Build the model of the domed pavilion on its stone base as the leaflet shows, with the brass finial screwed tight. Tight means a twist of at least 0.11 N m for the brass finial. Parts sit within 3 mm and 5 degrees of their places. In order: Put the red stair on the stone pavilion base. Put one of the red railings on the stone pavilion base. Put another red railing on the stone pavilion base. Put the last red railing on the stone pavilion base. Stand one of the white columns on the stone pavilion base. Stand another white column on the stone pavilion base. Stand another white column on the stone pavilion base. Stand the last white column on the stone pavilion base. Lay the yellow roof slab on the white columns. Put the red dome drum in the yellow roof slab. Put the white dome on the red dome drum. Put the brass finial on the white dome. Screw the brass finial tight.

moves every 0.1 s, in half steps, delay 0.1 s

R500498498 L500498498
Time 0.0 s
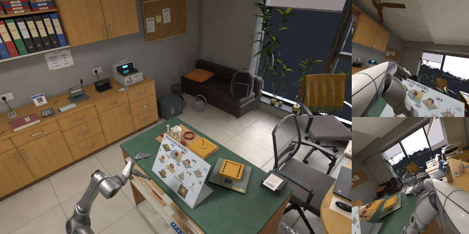C533 R590721364454547575584496554104t509490633i525612635m507613635r489613631e626768274 L452710453583545533512544411104t509510633i525388635m506387635r489387631e357765406

R500496498 L500496498
R500492498e500494502 L498492498e500494500
R498486498e500488500 L498484498e500488500
R498476498e500480500 L498476496e502478500
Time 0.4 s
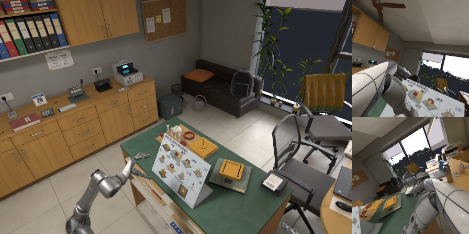C533 R590720364454548575584496554104t509490633i525612635m507613635r489613631e626767274 L452709453583545533512544411104t509510633i525388635m506387635r489387631e357764406

R498470496e500472500 L500470496e500472500
R500462496e500466500 L500462498e500464500
R500456498e500458500 L500456498e500458502
R500448498e500452502 L498448498e500450502
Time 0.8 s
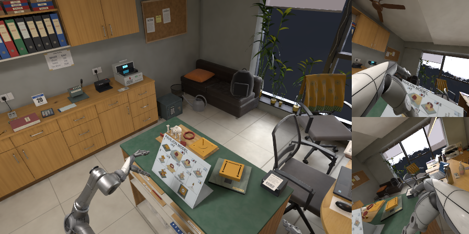C533 R590714364454547575584496553104t509490633i525612635m507613635r489613631e626762274 L452702453583545533512544411104t509510633i525388635m506387635r489387631e357758406

R498444498e502446502 L498444498e500446502
R500442498e502442502 L500440498e500442502
R500448498e500450502 L500448496e500450502
R500450496e500454502 L500452496e500454500
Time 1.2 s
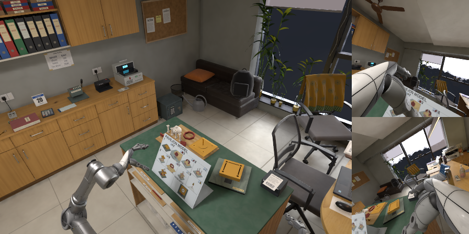C533 R590703365455548575584496553104t509490633i525612635m507613635r489613631e626750274 L452691453583545533512544411104t509510633i525388635m506387635r489387631e357747406

R498450496e500452500 L498450498e500454500
R498450498e500452500 L498450498e500452502
R498456498e500458500 L498456498e502458502
R500456498e500460502 L500456498e500458502
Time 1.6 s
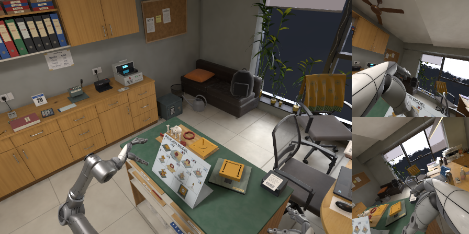C533 R590693364454548575584496554104t509490633i525612635m507613635r489613631e626740274 L452681453583545533512544411104t509510633i525388635m506387635r489387631e357737406

R500456498e500460502 L500456498e500458500
R500454498e500456502 L500452496e500454500
R498456496e500458500 L498456496e500458500
R498456496e500458500 L498456496e500458502
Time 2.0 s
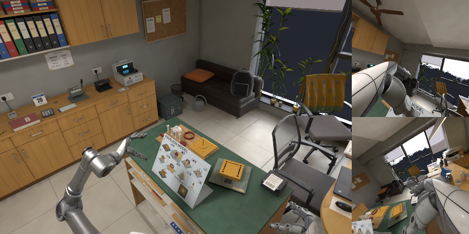C533 R590684365454548575584496553104t509490633i525612635m507613635r489613631e626732274 L452672453583545533512544411104t509510633i525388635m506387635r489387631e357728406

R500460498e500464500 L500460498e502462502
R500456498e500460502 L500456498e502458502
R500456498e500458502 L500456498e500458500
R498456496e500458500 L498456496e500458500
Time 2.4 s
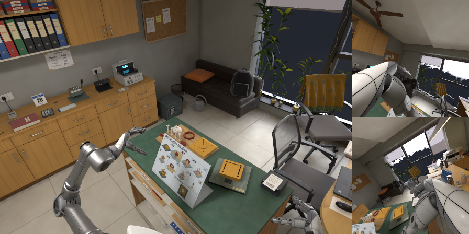C533 R590675365454548575584496554104t509490633i525612635m507613635r489613631e626723274 L452664453583545533512544411104t509510633i525388635m506387635r489387631e357720406

R498454496e500456500 L498454496e500456500
R500450496e500454502 L498450498e500452502
R500454498e500456502 L500454498e500454502
R500462498e500462500 L500460498e502462500
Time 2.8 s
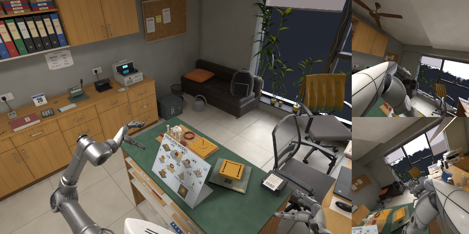C533 R590666364454548575584496553104t509490633i525612635m507613635r489613631e626714274 L452654453583545533512544411104t509510633i525388635m506387635r489387631e357710406

R498458498e500460500 L500458496e502460500
R498454498e500458502 L498454496e500456500
R498452496e500456502 L498452496e500454500
R500452496e500454502 L498452498e502454502
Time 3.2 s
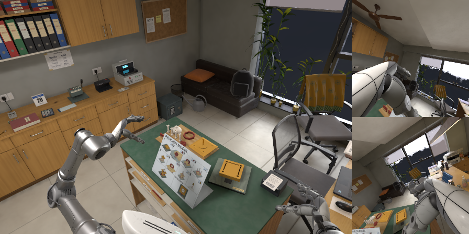C533 R590657365454548575584496554104t509490633i525612635m507613635r489613631e626705274 L452646453583545533512544411104t509510633i525388635m506387635r489387631e357702406

R500452498e500454500 L500452498e502454502
R500454498e500456502 L500452498e500454502
R500456498e500458502 L500456496e500458500
R498456496e500460502 L498458496e500460500
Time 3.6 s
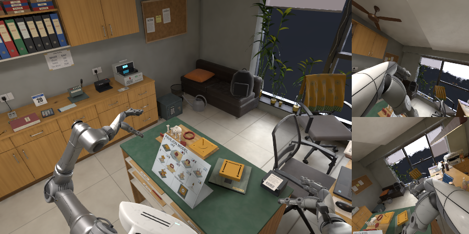C533 R590648365454548575584496553104t509490633i525612635m507613635r489613631e626696274 L452636454583545533512544411104t509510633i525388635m506387635r489387631e357692406

R498456496e500458500 L498456496e500458500
R498456496e500458500 L498454498e502456502
R500456498e500458500 L500454498e502458502
R500456498e500460502 L500458498e502460500
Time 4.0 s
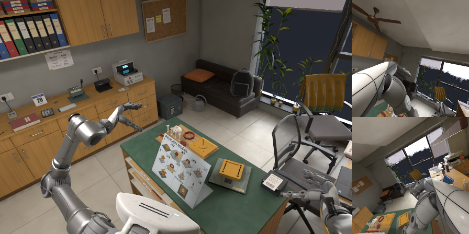C533 R590639364454548575584496553104t509490633i525612635m507613635r489613631e626687274 L452627453583545533512544411104t509510633i525388635m506387635r489387631e357683406

R500462498e498464500 L500462496e500462498
R498468496e498470500 L498468496e500468498
R498476496e498478500 L498474496e502476500
R498482496 L498482498
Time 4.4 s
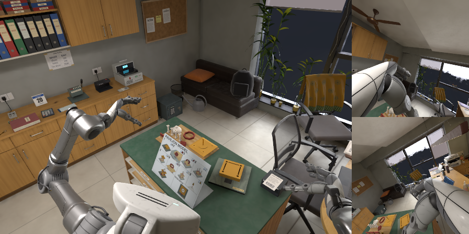C533 R590632364454547575584496553104t509490633i525612635m507613635r489613631e626679274 L452620453583545533512544411104t509510633i525388635m506387635r489387631e357676406

R500488498 L500488498
hold
hold
L498498496
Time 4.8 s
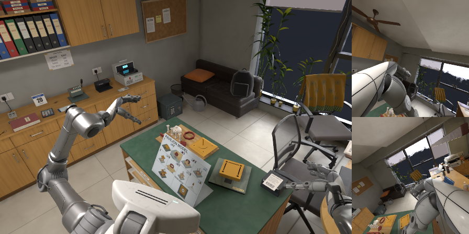C533 R590630365454548575584496554104t509490633i525612635m507613635r489613631e626677274 L453619454583545533512544411104t509510633i525388635m506387635r489387631e357673406

R498498496
hold
B501501500
B503504502
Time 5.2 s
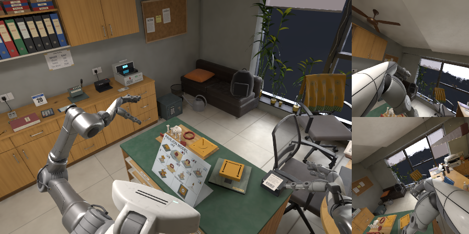C533 R590630364454548575584496553104t509490633i525612635m507613635r489613631e626677274 L452619453583545533512544411104t509510633i525388635m506387635r489387631e357674406

B506508504
B510513506
B514518507
B517522509
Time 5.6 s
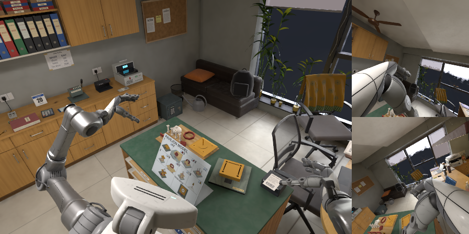C533 R587630370453547575584496555104t509490633i525612635m507613635r489613631e624677279 L449618457582545535513544411104t509510633i525388635m506387635r489387631e355674408

B519526511
B522530513
B525534514
B528537515
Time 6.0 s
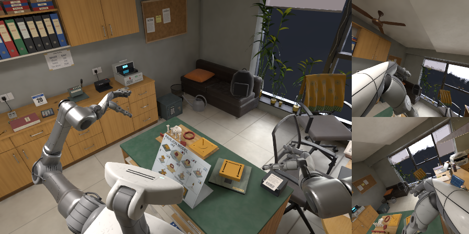C533 R579630387451547573582496557104t509490633i525612635m507613635r489613631e619677295 L437619469581545537516544411104t509510633i525388635m506387635r489387631e346674416

B531541517
B533544519
B536548520
B538551521
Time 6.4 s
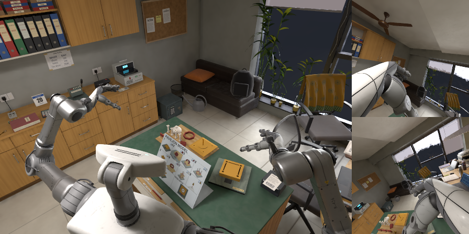C533 R565630411447547571579496561104t509490633i525612635m507613635r489613631e610677321 L420619487579545541520544412104t509510633i525388635m506387635r489387631e331674429

B540554522
B541555523
B542558524
B543560525
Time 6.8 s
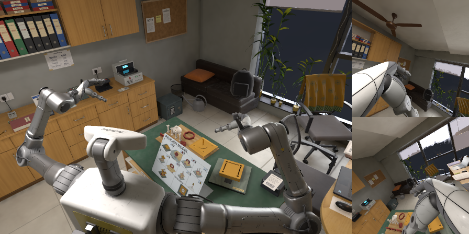C533 R545630442443547567575496566104t509490633i525612635m507613635r489613631e596677354 L395619508576545546526544414104t509510633i525388635m506387635r489387631e311674444

B545561526
B546562526
B547563527
B547563526
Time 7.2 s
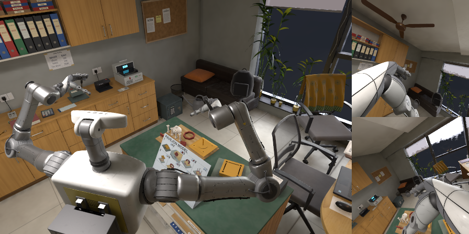C533 R520630475438547563570496572104t509490633i525612635m507613635r489613631e578677391 L366619530573545552532544416104t509510633i525388635m506387635r489387631e287674460

B547564527
B546564526
B546563526
B546562526
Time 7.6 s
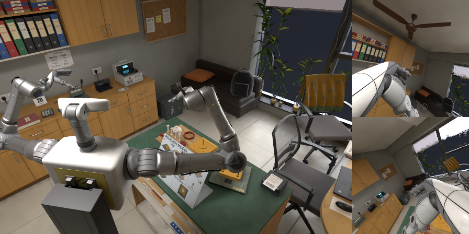C533 R491630508434548558564496577104t509490633i525612635m507613635r489613631e556677428 L333619551569545557539544419104t509510633i525388635m506387635r489387631e261674475

B545562526
B544561525
B543558524
B542556524
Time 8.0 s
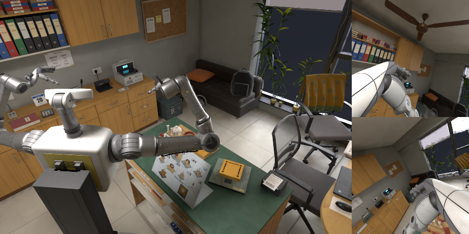C533 R462630537430548553558496581104t509490633i525612635m507613635r489613631e532677462 L301619568564545562544544422104t509510633i525388635m506387635r489387631e234674487

B540554523
B538552522
B536548520
B534545519
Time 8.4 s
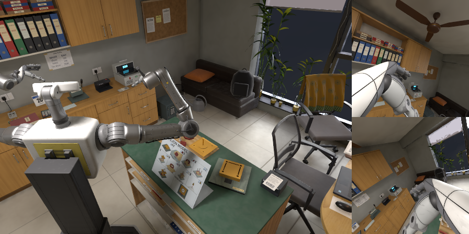C533 R434630560426548548553496585104t509490633i525612635m507613635r489613631e509677491 L272619581560545566549544425104t509510633i525388635m506387635r489387631e210674496

B531542518
B528539516
B526535514
B524531513
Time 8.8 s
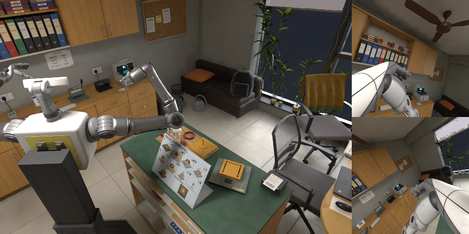C533 R412630577424548545549496587104t509490633i525612635m507613635r489613631e489677512 L249619590557545569553543427104t509510633i525388635m506387635r489387631e190674502

B521527512
B517523510
B514518508
B511514506
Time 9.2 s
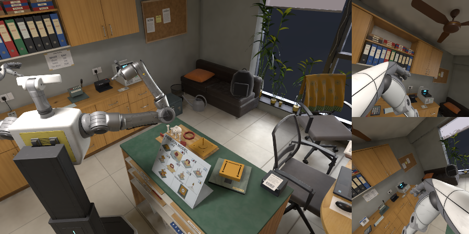C533 R397630588423548542546496589104t509490633i525612635m507613635r489613631e475677526 L233619596555545570555543429104t509510633i525388635m506387635r489387631e177674506

B507510504
B504505502
hold
hold
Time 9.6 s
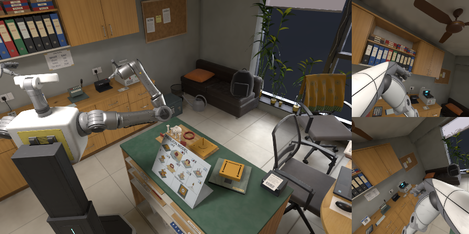C533 R392630591422548541545496589104t509490633i525612635m507613635r489613631e470677531 L229619597554545571556544430104t509510633i525388635m506387635r489387631e172674507

hold
hold
hold
hold
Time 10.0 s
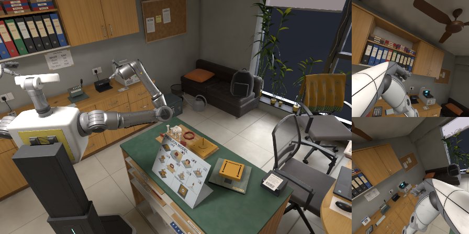C533 R393630591422547541545496589104t509490633i525612635m507613635r489613631e470677531 L230619597554545571556544430104t509510633i525388635m506387635r489387631e172674507

hold
hold
hold
B501501499
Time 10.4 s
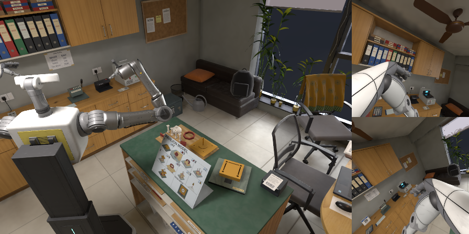C533 R393630591422548541545496589104t509490633i525612635m507613635r489613631e470677531 L229619597554545571556544430104t509510633i525388635m506387635r489387631e172674507

B503502498
B506505495
B509507492
B512510488
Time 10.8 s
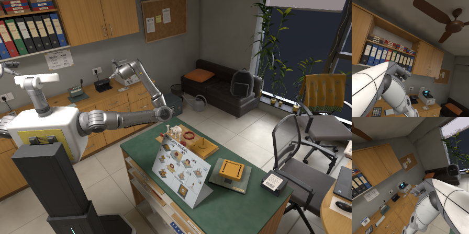C533 R393630591423547542546496589104t509490633i525612635m507613635r489613631e470677532 L230619599555545571555544429104t509510633i525388635m506387635r489387631e171674509

B515512486
B518515483
B522518480
B525520477
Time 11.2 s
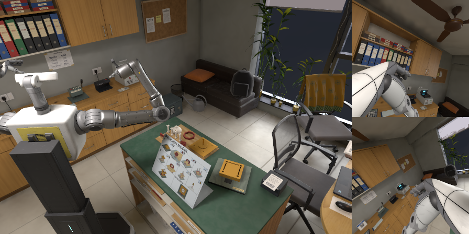C533 R392630595425547545550496587104t509490633i525612635m507613635r489613631e467677532 L230619609558545568552544427104t509510633i525388635m506387635r489387631e168674521

B528522475
B531524472
B534527470
B536529467
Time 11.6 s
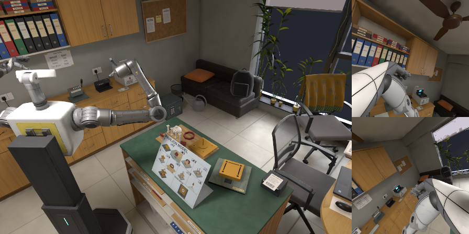C533 R392630601428547551556496583104t509490633i525612635m507613635r489613631e462677532 L230619628562545564547544423104t509510633i525388635m506387635r489387631e163674543

B539531465
B542532462
B545534460
B546536458
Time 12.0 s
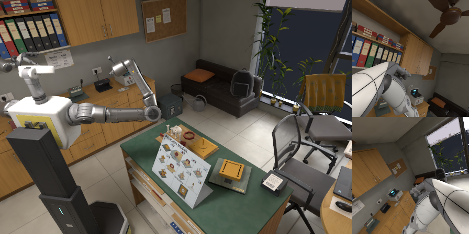C533 R391630609434547558564496576104t509490633i525612635m507613635r489613631e454677534 L234619653569545557538544419104t509510633i525388635m506387635r489387631e158674574

B549538456
B551539454
B553540453
B554542451
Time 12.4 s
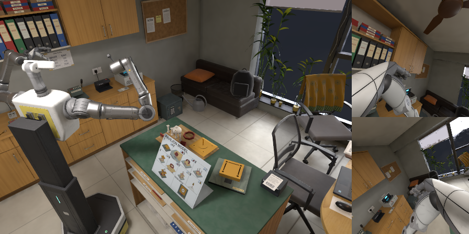C533 R393630620442548566574496568104t509490633i525612635m507613635r489613631e446677537 L242619683575545548528544414104t509510633i525388635m506387635r489387631e157674614

B557543449
B558544448
B560545447
B561546446
